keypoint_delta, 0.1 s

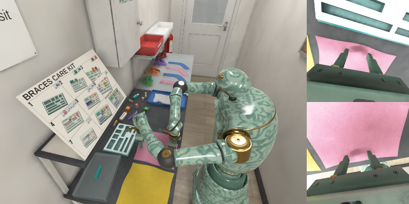R 123 865 649, 1 100 0, 24 -1 97, 55. L -70 864 699, 2 100 2, 22 -2 98, 55. Base. Camera 887, 0 60 80, 100 0 0

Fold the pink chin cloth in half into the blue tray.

R500505500500499500500500500 L501504500499501500499501500 B500500500
